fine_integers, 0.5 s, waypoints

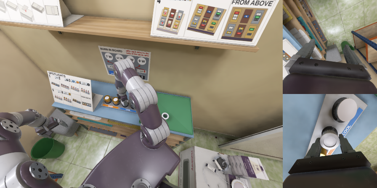R 459 -265 69, -1 0 -100, -95 31 1, 59. L 536 229 130, 0 0 -100, 0 100 0, 94. Base. Head -42 53. Camera -2 -50 822, 45 -41 -80, -67 -74 0
45922,-26540,6856,18435,-25381,-74,5866,53610,22876,12961,1,-31399,-16,9400,0,0,0,-7378,9210

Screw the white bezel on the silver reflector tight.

45896,-26558,6654,4091,-31113,-78,5073,53583,22867,12986,3,-31403,-18,9400,6,-3,5,-7351,9203
